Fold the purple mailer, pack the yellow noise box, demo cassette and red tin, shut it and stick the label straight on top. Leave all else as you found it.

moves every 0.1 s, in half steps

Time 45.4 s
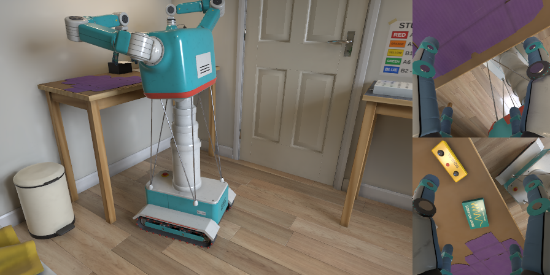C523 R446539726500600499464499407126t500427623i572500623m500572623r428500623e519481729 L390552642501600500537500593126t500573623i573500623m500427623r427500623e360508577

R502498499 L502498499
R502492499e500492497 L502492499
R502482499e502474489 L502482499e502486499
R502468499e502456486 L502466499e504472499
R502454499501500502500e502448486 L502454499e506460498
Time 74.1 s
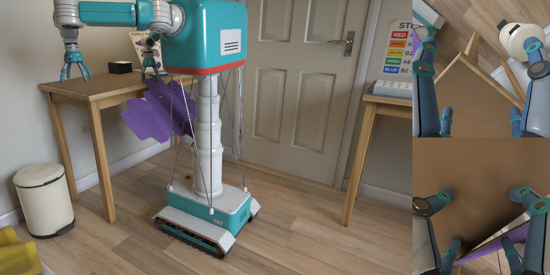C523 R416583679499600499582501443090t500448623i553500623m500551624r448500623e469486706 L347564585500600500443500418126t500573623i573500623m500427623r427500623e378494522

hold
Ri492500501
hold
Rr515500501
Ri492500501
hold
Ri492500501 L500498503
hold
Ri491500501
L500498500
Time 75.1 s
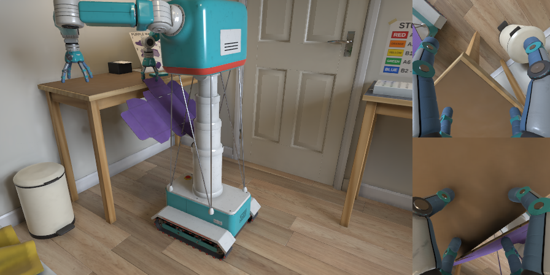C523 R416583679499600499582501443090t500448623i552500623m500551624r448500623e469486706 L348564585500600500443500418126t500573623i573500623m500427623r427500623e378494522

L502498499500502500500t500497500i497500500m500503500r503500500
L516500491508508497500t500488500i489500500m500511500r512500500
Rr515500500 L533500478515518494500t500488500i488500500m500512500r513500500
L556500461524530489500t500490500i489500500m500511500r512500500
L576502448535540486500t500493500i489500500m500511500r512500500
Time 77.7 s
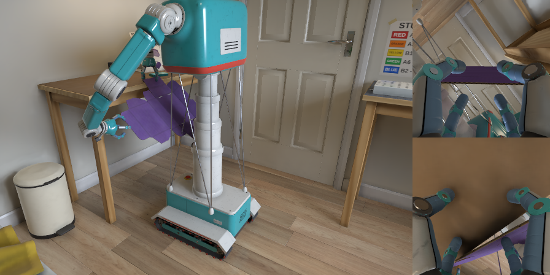C523 R416583679498600499582501443090t500448623i550500623m500551624r450500623e469486705 L396624582548527584412511546058t500536623i535500623m500465623r465500623e411556509

Rr506500501 L499500498
hold
Ri498500501
Rr505500501
Rr505500502
Rr504500502 L501498504t500495500i495500500m500505500r505500500
Ri499500501 L506496508502502499500
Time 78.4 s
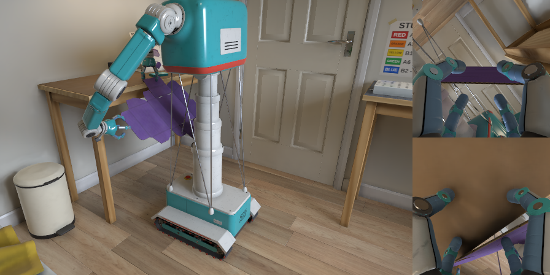C523 R416583679498600499582501443090t500448623i550500623m500551624r450500623e469486705 L396624581547528584412511546056t500535623i535500623m500465623r465500623e411556509

L514494515505504496500t500495500r505500500
L521494524508508494500t500495500i495500500m500505500r505500500
Ri500500501r503500501 L527494532508508491500t500495500i495500500m500505500r505500500
L529494536508510491500t500495500r505500500
Rr502500501 L531494534510510490500t500495500i495500500m500505500r505500500
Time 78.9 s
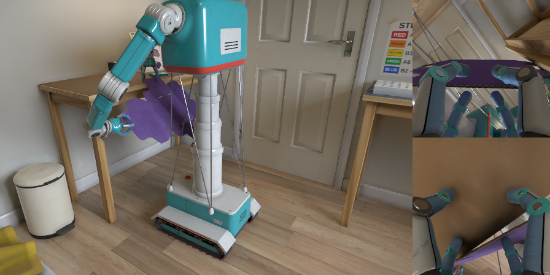C523 R416583679498600499582501443090t500448623i550500623m500551624r450500624e469486706 L402623588554519582416513553040t500526623i527500623m500473623r473500623e411559515

Ri501500501 L528494534510510490500t500495500i495500500m500505500r505500500
Ri501500500 L527496532510510490500t500495500i495500500m500505500r505500500
Rr501500500 L519496526507508492500t500495500i495500500m500505500r505500500
Ri502500500 L515498516505506496500t500495500i495500500m500505500r505500500
L506498508t500495500i495500500m500505500r505500500
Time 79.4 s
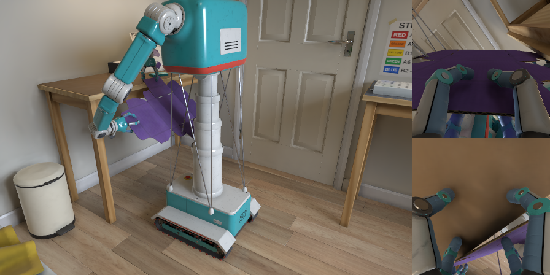C523 R416583680499600499582501443090t500448623i550500623m500551624r450500623e469486705 L408622595561509578421514560026t500519623i521500623m500480623r480500623e412562524

Rr501500501 L502498503t500495500i495500500m500505500r505500500
Rr500500501 Lt500495500i495500500m500505500r506500500
Ri503500500 Lt500495500i495500500m500505500r506500500
Ri503500501 Lt500495500i495500500m500505500r506500500
Rr499500502 Lt500495500i495500500m500505500r506500500
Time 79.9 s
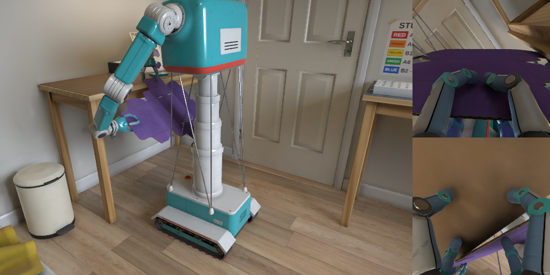C523 R416583679499600499582501443090t500448623i550500623m500551624r450500623e469486705 L409622596562508578422514561011t500511623i514500623m500486623r487500624e412562524

Ri504500501 Lt500495500i495500500m500505500r506500500
Lt500500499i494500500m500506500r501500499
Lt500501500i494500500m500502500
Ri505500500r498500501 Lt500497499i498500499m500503499r505500498
Lt500484492i482500488m500519488r522500488
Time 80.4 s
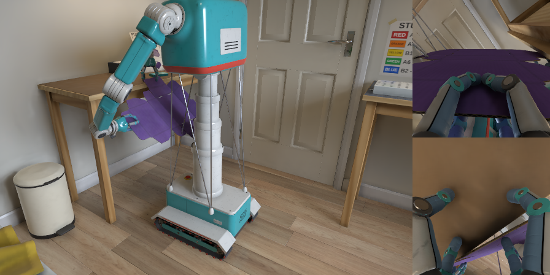C523 R416583679499600499582501443090t500448623i550500623m500551624r450500623e469486705 L409622595562508578422514561007t500510624i509500624m500490624r489500624e412562524

Rr497500501 Lt500475482i469500473m500533473r535500473
Lt500471475i463500462m500538462r539500461
Ri506500500 Lt500472476i464500464m500537463r539500462
Rm500500499r496500501 Lt500473477i465500465
Lt500473478i466500466r538500463
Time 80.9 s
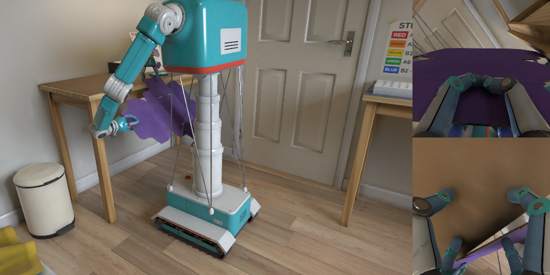C523 R416583680498600499582501443090t500448623i551500623m500552623r450500623e469486705 L409622596562508578422514561001t500506622i507500622m500492623r492500623e412562525

Ri506500500
hold
Ri506500500r495500500
hold
R506508501
R506490501r495500501
R504464499
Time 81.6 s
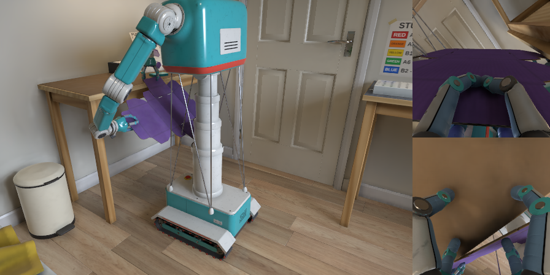C523 R416582680500600500582500443090t500448623i556500623m500552623r445500624e469485706 L409622596562508578422514561001t500506622i507500622m500492623r492500623e412562525

R502436496i498500500r500500501 L500494497
R502426496i496500500r503500500 L502488496498496501500
R502430499i496500500 L504480495496494501500
R502438499i497500500r503500499 L507472492494494502500
R502440499 L508468491494492505500
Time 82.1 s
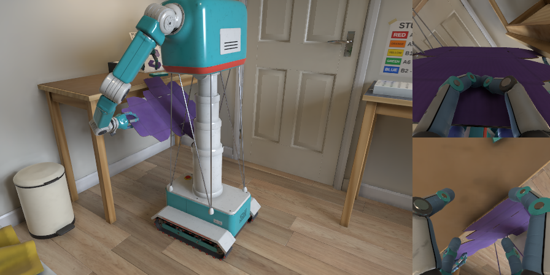C523 R416564680500600500582500443090t500448623i553500623m500552623r448500623e473474707 L409617595559511580420515558001t500506622i507500622m500492623r492500623e413560517

R499444498500496500500 L507466490495492504500
R495452496500488500500 L506464491494492502500
R486466495500474500500 L504458492493494500500
R476478495500458500500 L504454489493496498500
R471490494500450497500 L503452490493496498500
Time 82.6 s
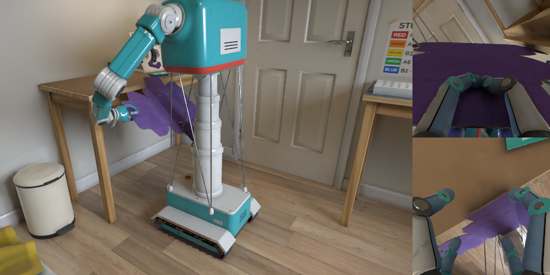C523 R412555679499600500593501464090t500448623i552500623m500552623r449500623e474471706 L411607592555516582417518553000t500506622i506500622m500493622r492500623e413553503

R468494494500446497500 L501450492493496498500
R470496493500444500500 L495450494492496493500i466501468m499536464
R470496493500444500500 L488452497492498489500
R468498494500444500500 L480454500490498487500
R468500494502444499500 L476456501490498487500
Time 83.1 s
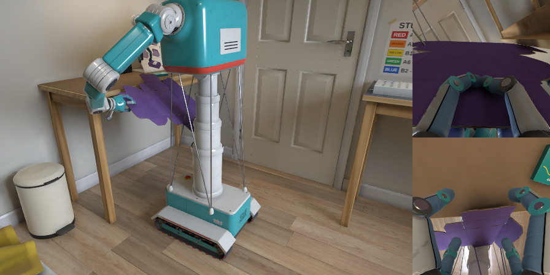C523 R403555678500600500599500515090t500448623i552500623m500552623r449500623e469477702 L407595591555519581417528549000t500506622i506500622m500493622r492500623e409545496

R468500494500444500500 L476458501491498484500
R471500494500446500500 L473458500491500484500
R471498494500446500500 L470460500490500483500
R470498493502444499500 L466466501490498480500
R470498493502444499500 L463470500490498477500
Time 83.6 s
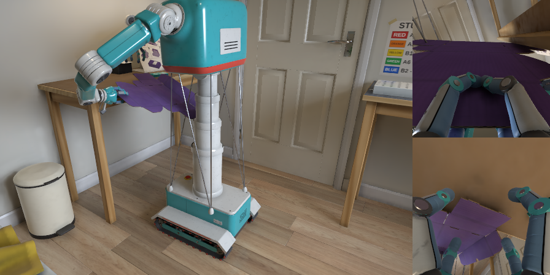C523 R395555676500600500579500561090t500448623i552500623m500552623r449500623e463483696 L399585591558517580424545546000t500506622i506500622m500493622r492500623e403538497

R470500493500446500500 L460472500490500480500
R475498496500456500500 L463478500490500480500
R485498496500472500500 L468486501493500480500t499474478i466501468m499536464r538501462
R493498498500484500500 L472494503496500478500t499474478i466501468m499536464r538501462
L475500504496500478500t499474478i466501468m499536464r538501462
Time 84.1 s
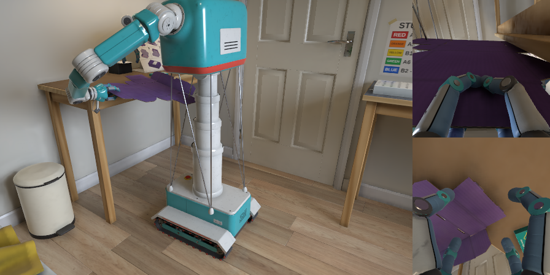C523 R390555675500600500558500582090t500448623i552500623m500552623r449500623e459487691 L390582592561510578435562543000t500506622i506500622m500493622r493500623e398537503

L480506503497500480500t499474478i466501468m499536463r538501462
L481512502498500481500t499474478i466501468m499536463r538501462
L486514501502500483500t499474478i466501468m499536463r538501462
L493514500503500488500t499474478i466501468m499536463r538501462
L498510501502500493500t499474478i467501468m499536463r538501462
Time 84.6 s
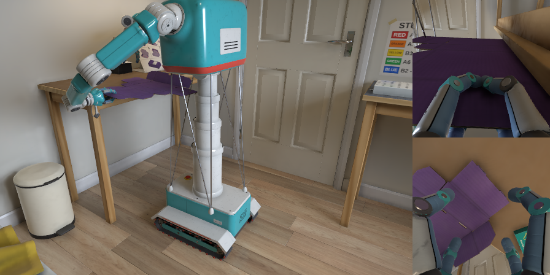C523 R390556675500600500558501582090t500448623i552500623m500552623r449500623e459487691 L386585592563501578445571544000t500506622i506500622m500493622r493500623e397543511

Lt499474478i467501468m499536463r538501462
Lt499474478i466501468m498536463r538501462
Lt499474479i467501469m498536464r538501462
Lt499474479i467501469m498536464r538501462
Lt499474479i467501469m498536464r538501462
Lt499474478i467501469m498536463r538501462
Lt499474478i467501469m498536463r538501462
L500498497t499474478i467502469m498536463r538501462
Lt499474478i467502469m498536463r538501462
Lt499474478i467502469m498536463r538501462
L502498499t499474478i467502469m498536463r538501461
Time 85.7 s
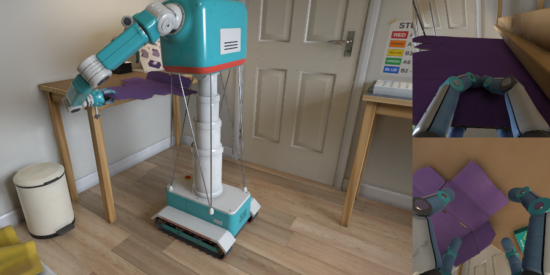C523 R390556675500600500558501581090t500448623i552500623m500552623r449500623e459487691 L386585592563500578445571544000t500506622i507500622m500493622r493500623e397543512

R502502499 Lt499474478i467502469m498536463r538501461
R503520498 Lt499474478i467502469m498536463r538501461
R506544498500502500500 Lt499474478i467502469m498536463r538501461
R507570500 Lt499474478i467502469m498536463r538501461
R510588500500504500500 Lt499474478i467502469m498536463r538501461
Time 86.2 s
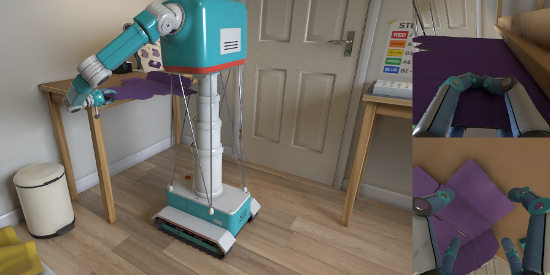C523 R391567675500600499559500581090t500448623i552500623m500552623r449500623e459492691 L386585592563500578445571544000t500506622i507500622m500493622r493500623e397543512

R510588500501504502500 Lt499474478i467502469m498536463r538502461
R508578501501504502500 Lt499474478i467502469m498536463r538502461
R506556501 Lt499474478i467502469m498536463r538502461
R502538499 L502496499497500500500t499474478i467502469m498536463r538502461
R502520499 L502488499494500502500t499474479i467502470m498536464r538502462
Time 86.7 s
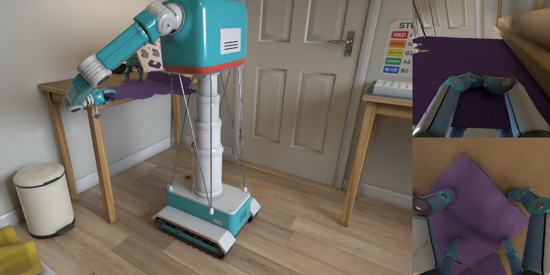C523 R392582675500600499561501579090t500448623i552500623m500552623r447500622e459503689 L386585592563501578445571544000t500506622i507500622m500493622r493500623e397543512

R502520499 L501474502490500507500t499474478i467502470m498536463r538502461
Rr501500502 L503446508479500516500t499474478i467502470m498536463r538502461
Rm500500501 L507418512470500523500t499474478i467502470m498536463r538502461
L514404522465500526500t499474478i467502470m498536463r538502461
L520402530464500529500t499474478i467502470m498536463r538502461
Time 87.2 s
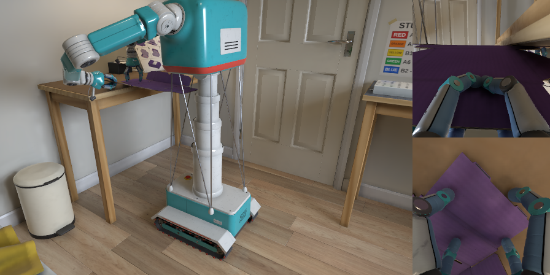C523 R392583675500600499561501579090t500448623i552500623m500552623r448500622e459503689 L388568594560531574432568527000t500506622i506500622m500493622r493500623e392525501

L526406538464500529500t499474478i467502470m498536463r538502461
Rr502500502 L532410546462500529500t499474478i467502470m498536463r538502461
Rm500500501 L537416552462500529500t499474479i467502471m498536463r538502462
L542422559464500529500t499474479i467502471m498536463r538502462
Rt500501501r502500503 L548428567463500530500t499474479i468502471m498536463r538502462
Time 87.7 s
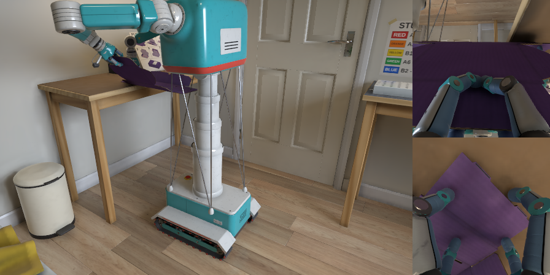C523 R392582675501600499561500579090t500448623i552500623m500552623r448500623e459503688 L397547606546569556415553505000t500506622i506500621m500493622r493500623e385498504

L551436572462500529500t499474478i468502471m498536463r538502461
L554448575462500529500t499474478i468502471m498536463r538502461e468430624
L557456580462500529500t499474479i468502471m498536463r538502461
L558468584462498529500t499474479i468502472m498536463r538502462
L559478586463498528500t499474479i468502472m498536463r538502462
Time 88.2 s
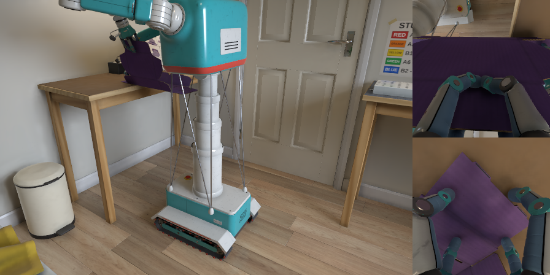C523 R392582675501600498561501579090t500448624i552500623m500552624r448500623e459504688 L411535624525593526404528491000t500506622i507500621m500493622r493500623e378479537

L559490586466500528500t499474479i468502472m498536463r538502461
Rt500501499r502500501 L561500587468500527500t499474479i468502472m498536463r538502461
Rm500501499 L558512584474500519500t499474479i468502472m498536463r538502461
Rt500500499 L557524582482500513500t499474479i468502472m498536463r538502461
R502520499t500499500 L555534579489500508500t499474479i468502472m498536462r538502461
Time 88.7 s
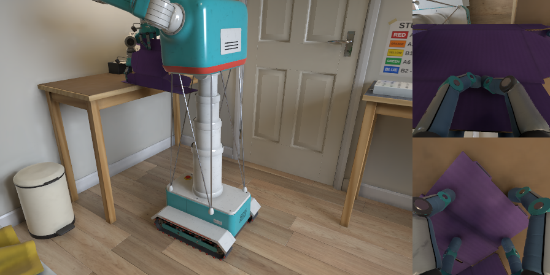C523 R392582675501600498561501579090t500449623i552500623m500552623r449500623e458504688 L427535645506600503401507487001t500506622i506500621m500492623r492500623e389471577

L551544574492500506500t499474479i468502472m498537462r538502461
L544548565t499474479i468502472m498537462r538502460
Rm500499500r500500502 L530544547t499474479i468502472m498537462r539502460
L505522516t499474479i468502472m498537461r539502460
Rm500499501 L480496483502500496500t499474479i468502472m498537461r539502460
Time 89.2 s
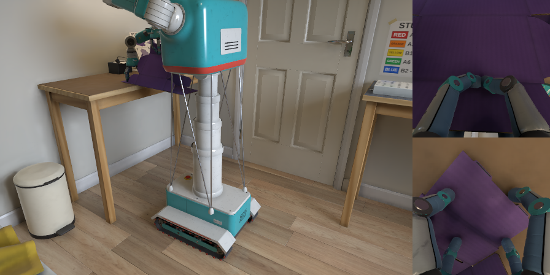C523 R393582675501600498561501579090t500448623i552500623m500552623r449500623e459504688 L435542656503600500401503486001t500506622i506500621m500492623r492500623e400475594

L454476452505500494500t499474479i468502473m498537461r539502460
Rr499500502 L438470431508500491500t499474479i468502473m498537461r539502460
L428476421512500489500t499474479i468502473m498537461r539502460
L425486417515500486500t499474479i468502473m498537461r539502460
L423498415516500485500t499474479i468502473m498537461r538502459
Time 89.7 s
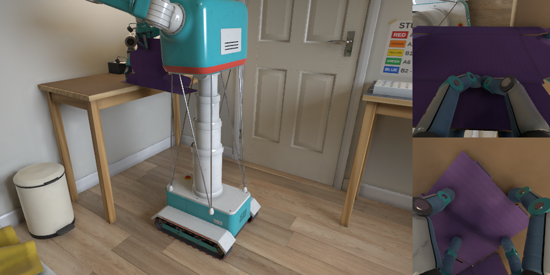C523 R393582675501600498561501579090t500448623i552500623m500552623r449500623e459504688 L421533636512599511402513487000t500506622i507500621m500493622r493500623e385471569

L425510417520500483500t499474479i469502473m498536462r538502460
Rr498500502 L426524418524502479500t499474479i469502473m498536462r538502460
L428532421526502478500t499474479i469502473m498536462r538502460e479546346
Rm500499500 L442534436521500482500t499474479i469502474m498536462r538502460
L459528458516500488500t499474479i469502474m498536462r538502460
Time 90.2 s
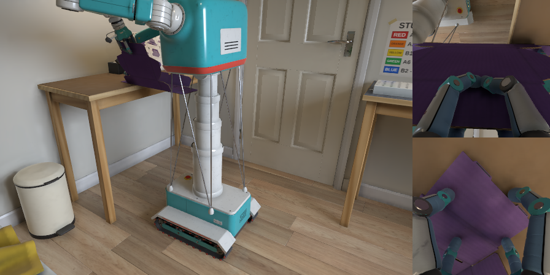C523 R392582675501600498561501579090t500448623i552500623m500552623r449500623e459503688 L406537617528590532406532492000t500506622i507500621m500493622r493500623e378480531

Rr498500502 L478516481508500494500t499474479i469502474m498536462r538502460
Lt499474479i469502474m498536462r538502460
Lt499474479i469502474m498536462r538502460
Lt499474479i469502474m498536462r538502460
R502516499t500505500i495500500m500495500r504500501 Lt499474479i469502474m498536462r538502460
R502502499t500512500i488500500m500488500r511500500 Lt499474479i469502474m498536462r538502460
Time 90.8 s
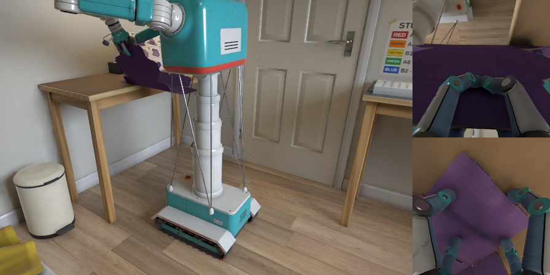C523 R393582675501600498561501579086t500451623i550500623m500550623r450500623e459503688 L404538615530589534406534493000t500506622i507500621m500493622r493500623e379482526

R502482499i488500500m500488500r511500500 L495504504t499474479i469502474m498536462r538502460
R500454503502498506500t500508500i488500500m500488500r512500500 L492504506t499474479i469502474m498536462r538502460
R500430503500496507500t500504500i503500500m500495500r506500500e509444526 L486502508498502501500t499474479i469502474m498536462r538502460
R505428504496492511500t500504500m500495500r505500500 L474500515498504501500t499474479i469502474m498536462r538502460
R506432508492486513500t500502500i502500500m500499500r502500500 L458500524500506500500t499474479i469503474m498536462r538502460
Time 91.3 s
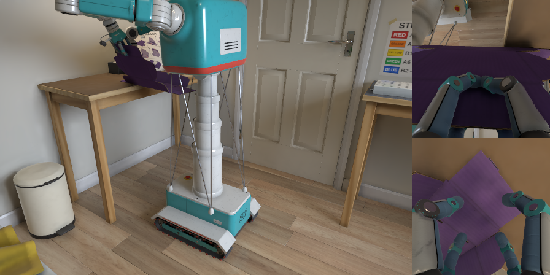C523 R393569676495600497557506582062t500462623i544500623m500537623r462500623e461493695 L399539618531589533406534495000t500506622i507500622m500493622r493500623e378483527

R507438512491484514500t500516496i472500493m500476493r523500493 L450500530499506498500t499474479i469503474m498536462r538502459
R506444515491484514500t500503500i496500500m500498500r503500500 L450500530498506501500t499474479i469503474m498536462r538502459
R513458528492484516500i497500501 L450498527498506501500t499474479i469503474m498536462r538502459
R521472542492484516500i506500502 L449498528498508501500t499474479i469503474m498536462r538502459
R526484551492482516500 L448498527498510501500t499474479i469503474m498536462r538502459
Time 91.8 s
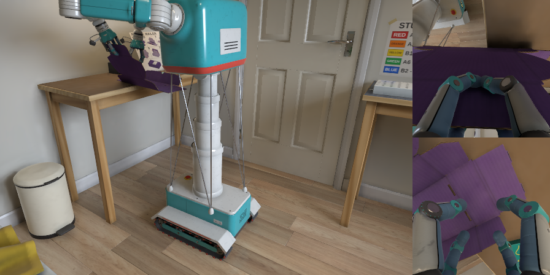C523 R396558683481597487542520589054t500466623i535500623m500534623r466500623e471486708 L385539625534589530406535502000t500506622i507500622m500493622r493500623e377486536

R527492552492482516500 L448498524500510503500t499474479i469503474m498536462r538502459
R530502537493484518500 L446498521501512502500t499474479i469503474m498536462r538502459
R535510516493484518500 L444498519501512502500t499474479i469503474m498536462r538502459
R538522491495484516500 L445498516498512501500t499474479i469503474m498536462r538502459
R541530474496484518500 L445498516498514501500t499474479i469503474m498536462r538502459
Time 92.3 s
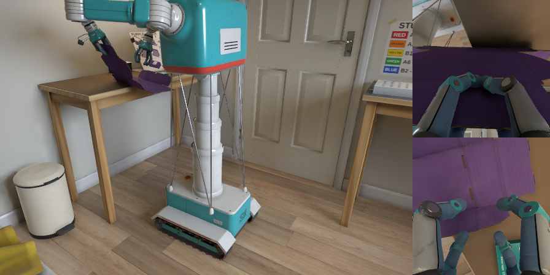C523 R404560688468592478524531592056t500466623i535500623m500535623r466500623e485488721 L370539631537589526407535514000t500506622i507500622m500493622r493500623e377489548

R542534466496486518500 L443498518500514503500t499474479i469503474m498536462r538502459
R539532468496486518500 L446498518501512502500t499474479i469503474m498536462r538502459
R532524473496488515500 L458498514500510500500t499474479i469503475m498536462r538502459
R523516480497492510500e517508510 L472498509498506501500t499474479i469503475m498536462r538502459
R513506490e504500502 L485498504500502503500t499474479i470503475m498536462r538502459
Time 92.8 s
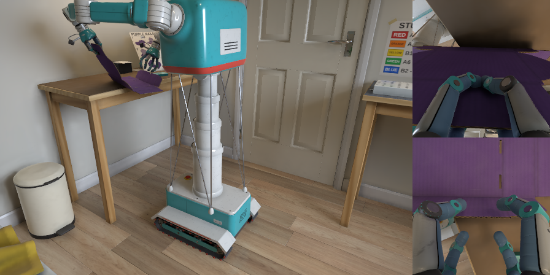C523 R412567681459587471510536593056t500466623i535500623m500535623r465500623e494492726 L359539634540589522409535523000t500506622i507500622m500493622r493500623e379491562

R505500496 Lt499474479i470503475m498536462r538502459
Lt499474479i470503475m498536462r538502459
Lt499474479i470503475m498536462r538502459
R500500497t500505500i495500500m500495500r505500500 Lt499481487i477502484m498529476r531502474
R496506495 Lt500494496i493501496m499510494r511501494
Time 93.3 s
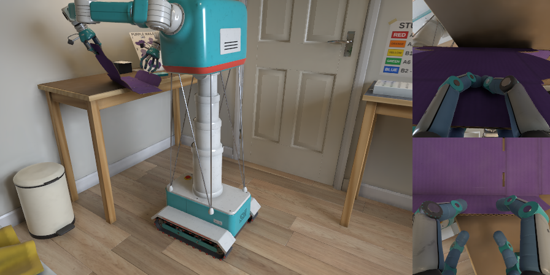C523 R412568681459587471510536593051t500468623i533500623m500533623r467500623e494492726 L358539634539589523409534523000t500507622i507500622m500493622r493500623e379491563

R494516492t500505500i495500500m500495500r506500500 Lt500501500i501500500m500499500r499500500
R490526487500502500500t500505500i495500500m500495500r506500500 Lt500502500i502500500m500498500r498500500
R487532482502502499500t500505500i495500500m500495500r506500500 Lt500503499i503500499m500497499r497500499
R484532482502502499500t500505500i495500500m500495500r506500500 Lt500504499i504500499m500496499r496500499
R486528485t500505500i495500500m500495500r506500500 Lt500514500i514500500m500486500r485500499
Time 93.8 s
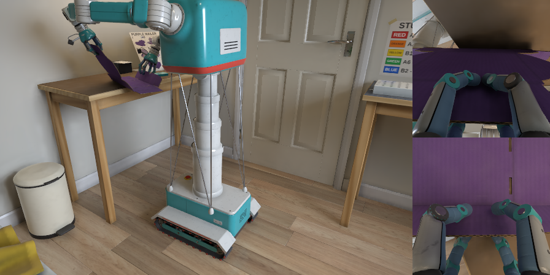C523 R408576677460587472512535593037t500476623i526500623m500526623r476500623e488497723 L358539634539589523409534523011t500512622i512500621m500488622r488500623e379491563

R493518490t500505500i495500500m500495500r506500500 Lt500524500i525500500m500477500r475500499
R498508494t500505500i495500500m500495500r506500500 L502494499t500526501i529500501m500473501r472500500
Rt500505500i495500500m500495500r506500500 L499488498t500526500i528500501m500472500r473500500
Rt500505500i495500500m500495500r506500500 L494480495t500525501i527500501m500473501r474500501
Rt500505500i494500500m500494500r506500500 L488466491t500526500i527500500m500472500r473500500
